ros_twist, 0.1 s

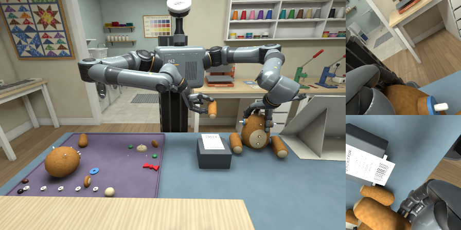R 445 24 203, 39 91 -14, -33 0 -94, 32, tips 16 21 123, 26 70 125, 6 70 125, -14 43 56. L 507 245 112, -1 4 -100, 100 -3 -2, 95, tips 11 10 122, 28 -99 125, 6 -103 125, -17 -98 121. Base. Camera 1068 -289 469, -88 21 -42, 24 97 -2

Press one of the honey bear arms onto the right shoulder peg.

right_twist: {linear: {x: 0.007, y: 0.180, z: -0.197}, angular: {x: 0.34, y: -0.07, z: -0.04}}
right_gripper: {position: 0.017}
right_thumb: {thumb_x: 0.000, thumb_y: 0.000, thumb_z: 0.000}
right_index: {index_x: 0.000, index_y: 0.000, index_z: 0.000}
right_middle: {middle_x: 0.000, middle_y: 0.000, middle_z: 0.000}
right_ring: {ring_x: 0.000, ring_y: 0.000, ring_z: 0.000}
left_twist: {linear: {x: 0.000, y: 0.000, z: 0.000}, angular: {x: 0.00, y: 0.00, z: 0.00}}
left_gripper: {position: 0.080}
left_thumb: {thumb_x: 0.000, thumb_y: 0.000, thumb_z: 0.000}
left_index: {index_x: 0.000, index_y: 0.000, index_z: 0.000}
left_middle: {middle_x: 0.000, middle_y: 0.000, middle_z: 0.000}
left_ring: {ring_x: 0.000, ring_y: 0.000, ring_z: 0.000}
cmd_vel: {linear: {x: 0.000, y: 0.000}, angular: {z: 0.00}}
